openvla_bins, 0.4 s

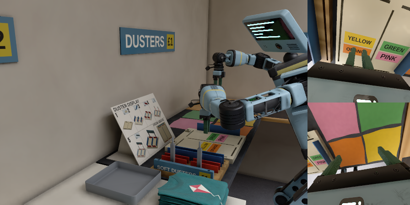R 443 -100 1832, 1 98 20, 47 -19 86, 110. L 273 144 1368, 1 98 22, 46 -20 87, 20. Base. Camera 551, -1 -98 -21

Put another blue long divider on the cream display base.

128 128 128 128 128 128 255 99 140 73 128 128 128 47 128 128 128
